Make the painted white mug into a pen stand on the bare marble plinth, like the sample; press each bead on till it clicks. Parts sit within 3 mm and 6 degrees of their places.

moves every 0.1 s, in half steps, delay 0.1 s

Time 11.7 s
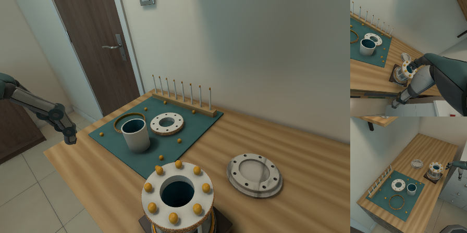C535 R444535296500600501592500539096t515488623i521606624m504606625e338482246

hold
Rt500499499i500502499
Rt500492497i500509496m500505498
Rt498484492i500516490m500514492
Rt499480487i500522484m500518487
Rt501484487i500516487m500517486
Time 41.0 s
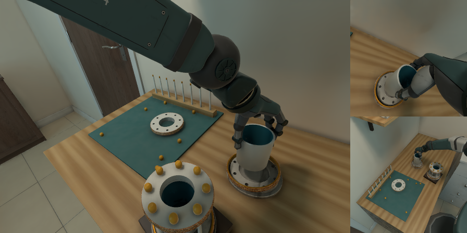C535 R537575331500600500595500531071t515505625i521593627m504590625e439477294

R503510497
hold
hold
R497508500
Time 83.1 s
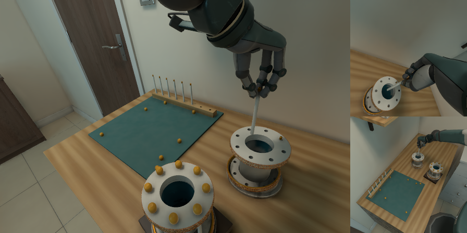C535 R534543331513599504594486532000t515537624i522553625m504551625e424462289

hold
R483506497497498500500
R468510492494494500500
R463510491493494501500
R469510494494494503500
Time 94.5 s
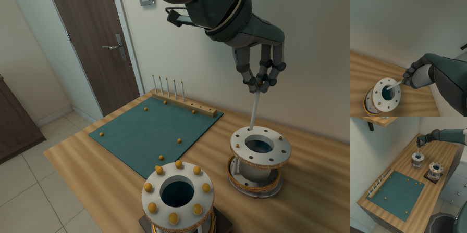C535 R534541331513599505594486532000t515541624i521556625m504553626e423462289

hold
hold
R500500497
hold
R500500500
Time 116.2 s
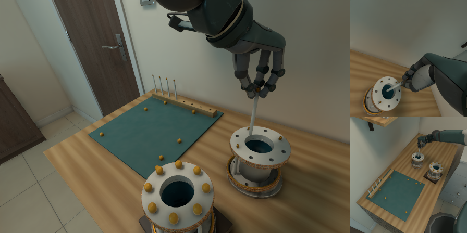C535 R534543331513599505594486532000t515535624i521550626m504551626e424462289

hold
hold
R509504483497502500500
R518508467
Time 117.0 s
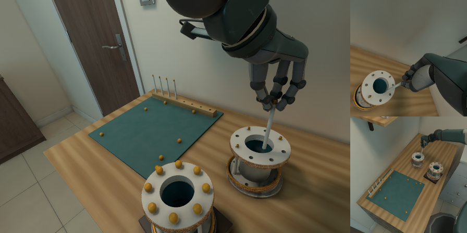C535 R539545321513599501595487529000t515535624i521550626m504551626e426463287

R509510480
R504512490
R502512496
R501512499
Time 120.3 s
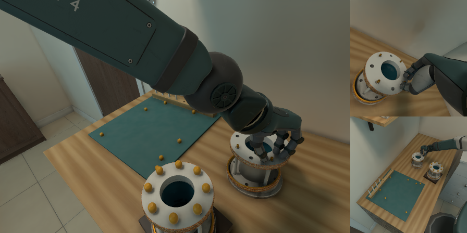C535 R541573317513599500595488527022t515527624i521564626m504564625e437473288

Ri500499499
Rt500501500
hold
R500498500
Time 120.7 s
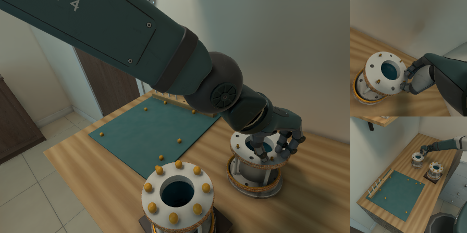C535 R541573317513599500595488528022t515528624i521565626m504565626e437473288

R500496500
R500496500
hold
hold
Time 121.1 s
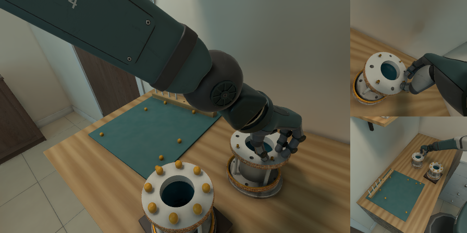C535 R541572317513599500595488527022t515528624i521565626m504565626e437473288

R497478503t500496500i500505500m500505500
R493460513500498500500
R481456538500494500500
R469464566500488500500t500498500
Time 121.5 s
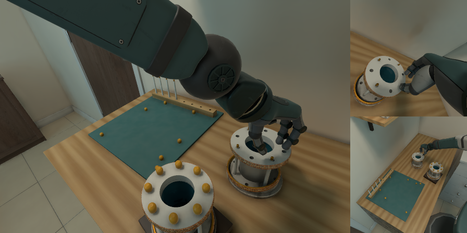C535 R539566321513599501595487530030t515525624i521569626m504569626e434470289

R460476585500484500500
R454486596500484500500
R451494599501482501500
R451500602501482501500
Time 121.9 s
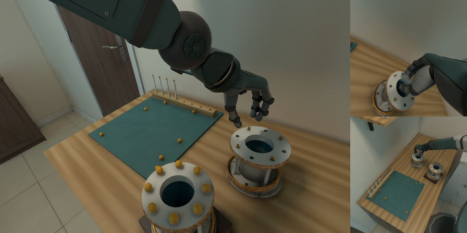C535 R531562338513599502591487540031t515524624i521569626m504570626e430468293

R451500602503482500500
R451500602501482499500
R449500601501482499500
R449500603501482501500
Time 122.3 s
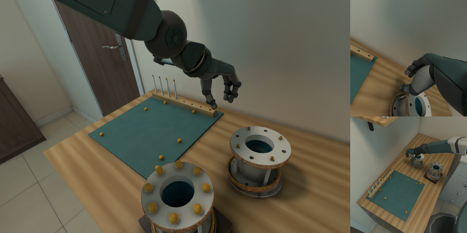C535 R520562362513599505584487553031t515524624i521569626m504570626e426468303

R449498603501482501500
R449500603501482501500
R451500602503484500500
R451500602503484500500
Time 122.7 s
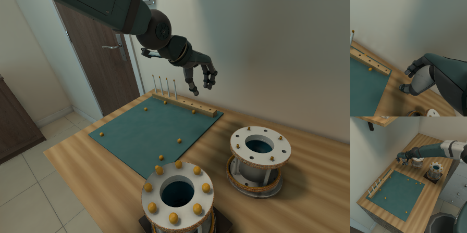C535 R511562381511599507577487562031t515524624i521569626m504570626e424470309

R449500601501484501500
R449498601500484500500
R449500601501484499500
R449502601503484500500
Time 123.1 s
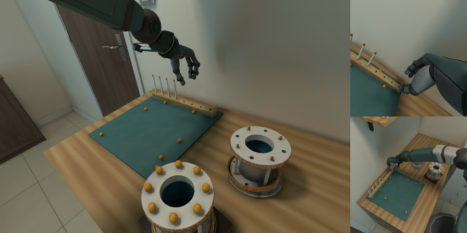C535 R500562405510599509568487572031t515524624i521569626m504570626e422476320

R451504599503486500500
R455510592501486501500
R461518575500488500500
R470526559503492500500
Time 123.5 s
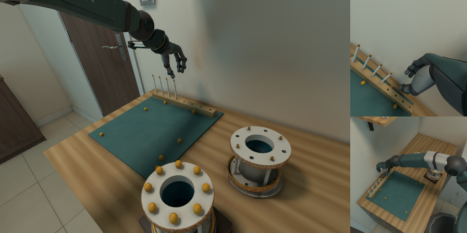C535 R492564423509599510561487578031t515524624i521569626m504570626e421483328

R481526538503496500500
R490524518
R496516507
R499506501
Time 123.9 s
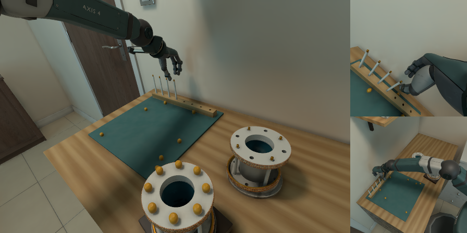C535 R489569430508599511559486579031t515524624i521569626m504570626e421489333

hold
hold
R497516500t500505500i500494500m500494500
R496530501500498500500
R499530501i500494500m500494500
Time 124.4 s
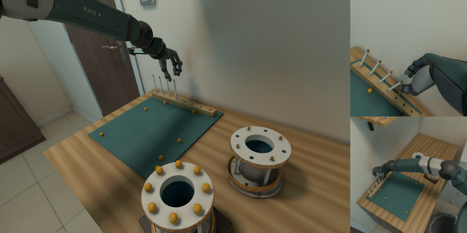C535 R488571430508599511559486579029t515525624i521568626m504568626e421490333

R500522500t500504501i500494500m500494500
R500510500500500500500t500503501i500494500m500494500
R500504500t500504500i500494500m500494500
Rt500507500i500494500m500494500
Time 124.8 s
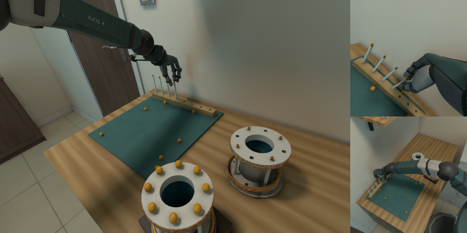C535 R488576430508599511559486580015t515530625i521560626m504560626e422492334

Ri500494500m500494500
Rt500506499i500494499m500494499
Rt500507499
Rt500503499m500499499
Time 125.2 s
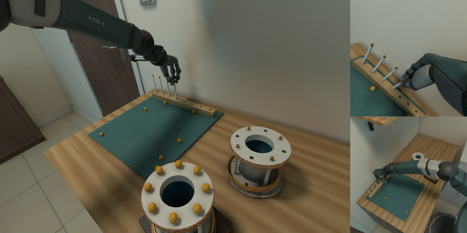C535 R488576430508599511559486580001t515536625i521553626m504553626e422492334

hold
hold
Ri500499500
hold
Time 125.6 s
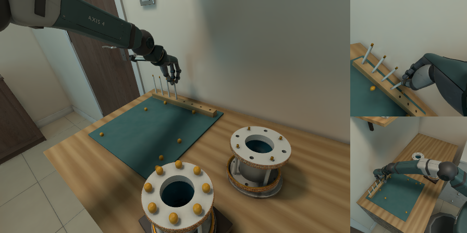C535 R488576430508599511559486580000t515537625i521552625m504553625e422492334

R500496500
R500480500
R500460497
R503446492
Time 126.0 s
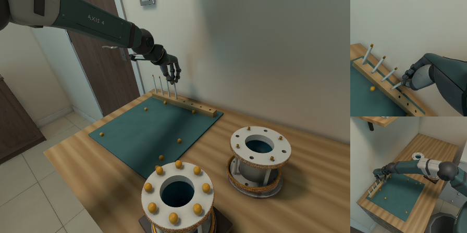C535 R488574430508599511559486580000t515538624i521552626m504553625e421492334

R509444480500502500500
R521446455500508500500
R534450429500512500500
R543458412500514500500
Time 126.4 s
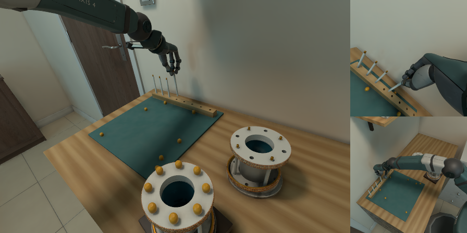C535 R490563426509599511561486578000t515538624i521552626m504553625e420484329

R545466408500514500500
R546472406499514501500
R548474405499516501500
R549476404500516500500
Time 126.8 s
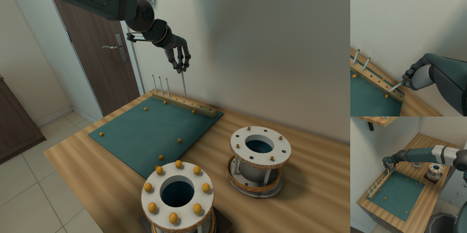C535 R499555406510599510568486571000t515538624i521552626m504553625e420474319

R548476402500516500500
R548476402499516501500
R549476404499516501500
R549476404499516499500
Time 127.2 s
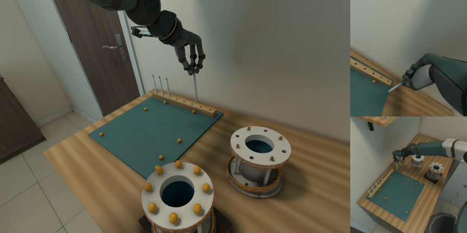C535 R508550386511599509577486562000t515538624i521552626m504553625e420467309

R548474402500518500500
R548474402499518501500
R548476402499518501500
R548476402499518499500
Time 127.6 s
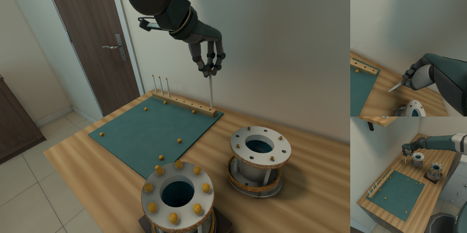C535 R518544365512599507584486552000t515538624i521552626m504553625e420463300

R548476402499518499500
R548480405500518500500
R545488411500516500500
R537500423499514499500
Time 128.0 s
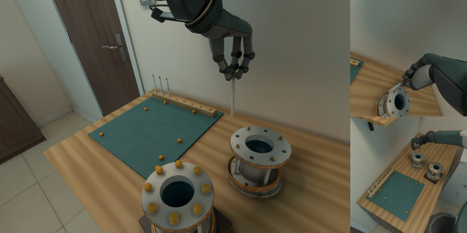C535 R527539345513599506591486540000t515538624i521552626m504553625e421461293

R530510439500510500500
R519520459499508501500
R510522479
R503514492
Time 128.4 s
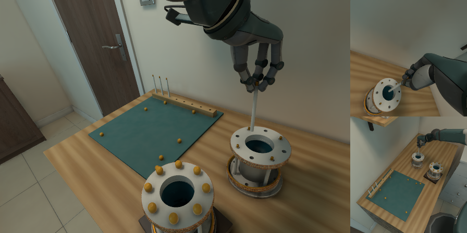C535 R534541332513599505594486532000t515538624i521552626m504553625e423462289

R502506496
hold
hold
hold
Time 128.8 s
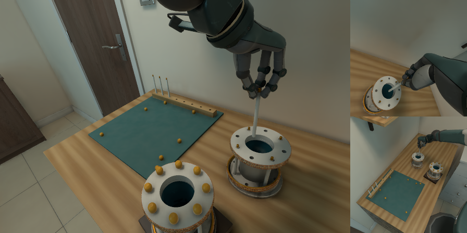C535 R534543331513599504594487532000t515538624i521552626m504553625e424462289

R514504512
R532506525501500501500
R543510534503500503500
R544510535
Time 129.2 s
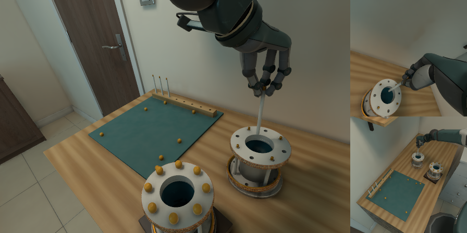C535 R539544334512599505594487532000t515538624i521552626m504553625e427465291

R536508529501500501500
R526508522501502501500
R515510513
R508512506501500499500
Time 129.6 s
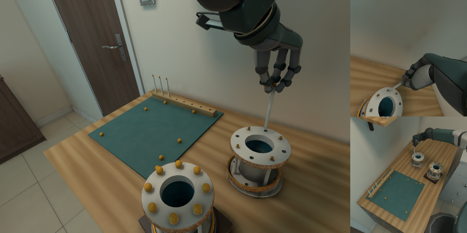C535 R546546339510599506594488531000t515538624i521552626m504553625e434472294

R501512501
R500512500
R500510500
R500510500
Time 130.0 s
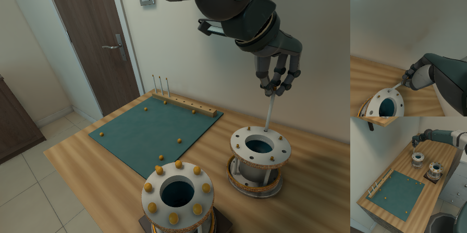C535 R546549340511599506594488532000t515538624i521552626m504553625e435473295

R500506500
hold
hold
R500520500
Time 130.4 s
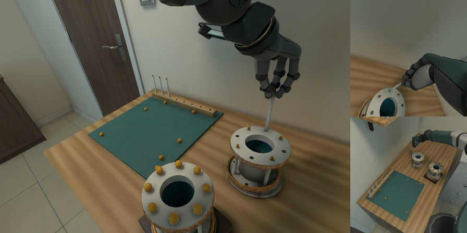C535 R546550340511599506594488532000t515538624i521552626m504553625e436474295

R499544499
R500562500
R500570500
R500564500
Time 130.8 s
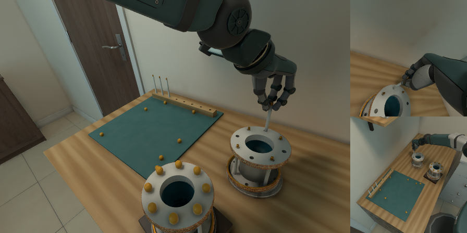C535 R546560340511599506594488532000t515538624i521552626m504553625e438476296

R499554499
R499538499
R501524499
R501514499
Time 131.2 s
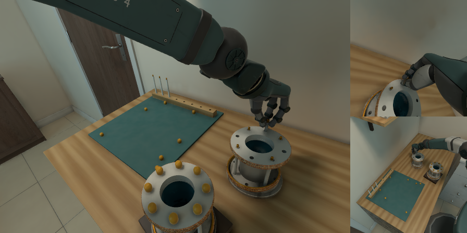C535 R546570340511599506594488532000t515538624i521552626m504553625e441480297

R500512500
R500510500
R500508500
R500506500
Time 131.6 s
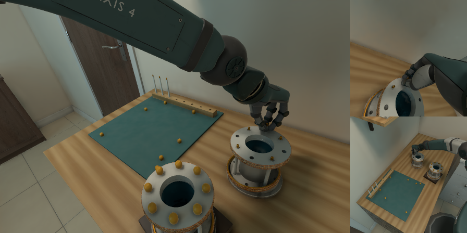C535 R546573340511599506594488532000t515538624i521552626m504553625e442482297

hold
hold
Rt500501500
R500498500m500499500
Rt500499500i500501500m500501500
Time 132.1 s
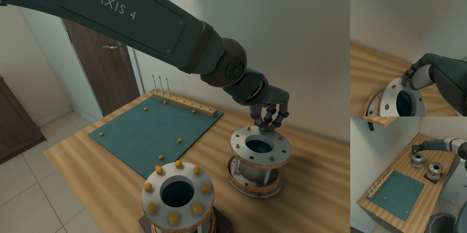C535 R546573340511599506594488532000t515538624i521552626m504553625e442482297

Rt500497500i500504500m500504500
Rt500495500i500506500m500506500
Rt500490500i500514500m500512500
Rt500494500i500511500m500509500
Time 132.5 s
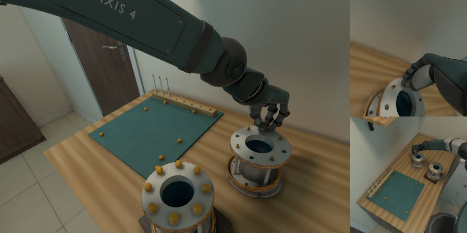C535 R546573340511599506594488532006t515535625i521555626m504557625e442482297

Ri500506500m500505500
Rt500499500
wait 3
R500498500
R500496500
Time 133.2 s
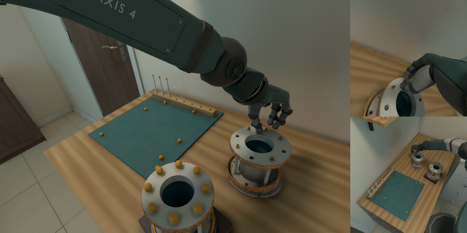C535 R546573340511599506594488532021t515529624i521565626m504565625e442482297

R500496500
hold
hold
R497480503t500495500i500505500m500505500
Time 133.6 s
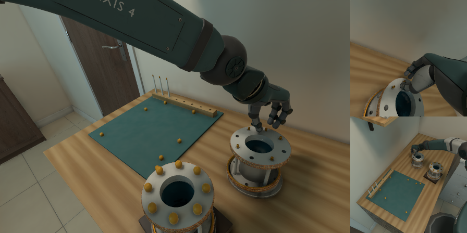C535 R546572340511599506594488532021t515529624i521565626m504565625e442482297

R493460510
R477456531499494501500
R462464553499490501500
R449476574500486500500
